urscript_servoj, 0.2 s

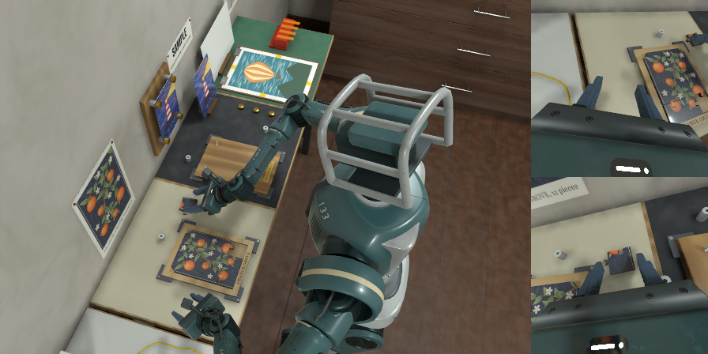R joints 56 34 -94 99 4 -63 -90, 538 -112 36, 77 5 -64, 6 -100 0, 58. L joints 78 69 -125 124 -10 -33 -88, 428 230 71, 69 -33 -64, -43 -90 -1, 58. Torso joints 444. Base. Camera 106 626 1391, 14 -55 -83, -96 -28 2
servoj([0.9835, 0.5933, -1.6477, 1.7365, 0.0669, -1.0932, -1.5671]) # right
rq_move(120) # right
servoj([1.3644, 1.2123, -2.1771, 2.1612, -0.1809, -0.5778, -1.5383]) # left
rq_move(120) # left
set_torso([0.444])
set_base([0.000, 0.000, 0.0000])

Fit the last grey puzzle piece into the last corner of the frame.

servoj([0.9702, 0.5857, -1.6554, 1.6962, 0.0478, -1.0474, -1.5650]) # right
